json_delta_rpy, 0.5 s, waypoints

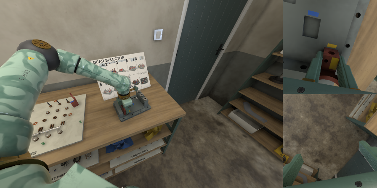R 516 -368 481, 0 0 -100, 0 100 0, 110. L 464 262 46, -1 1 -100, -64 -77 0, 28. Base. Camera 136 31 527, 70 27 -66, 36 -93 0

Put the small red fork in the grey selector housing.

{"right": {"position": {"x": -0.1, "y": -0.4, "z": -0.2}}, "left": {"position": {"x": -0.8, "y": 0.7, "z": -0.6}, "rotation": {"roll": -0.3, "pitch": 0.0, "yaw": 0.0}, "grip": 0.39}}
